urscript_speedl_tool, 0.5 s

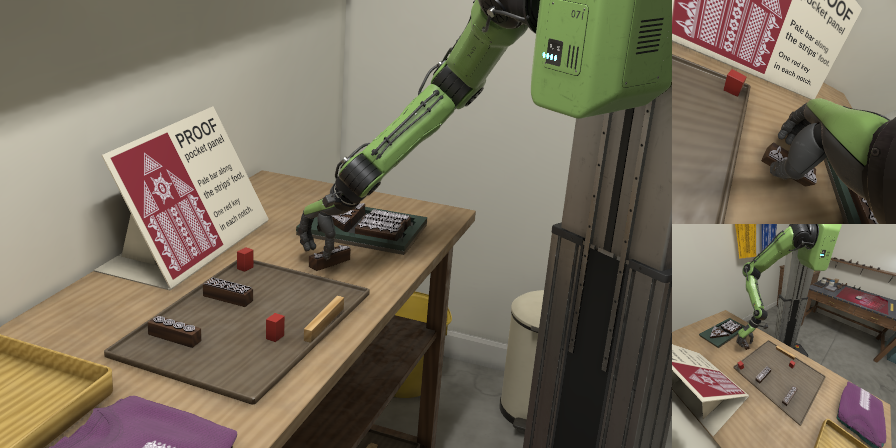R -11 809 1800, 0 100 1, -66 -1 75, 38, tips 15 20 125, 24 73 125, 7 73 126, -10 40 67. Base. Camera 854, 1 39 92, 100 -3 0

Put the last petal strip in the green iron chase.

speedl(in_tool([0.000, 0.001, 0.028, 0.03, -0.01, 0.00]), a=5)
rq_move(154)
set_thumb([0.000, 0.000, 0.000])
set_index([0.000, 0.000, 0.000])
set_middle([0.000, 0.000, 0.000])
set_ring([0.000, 0.000, 0.000])
set_base([0.000, 0.000, 0.000])
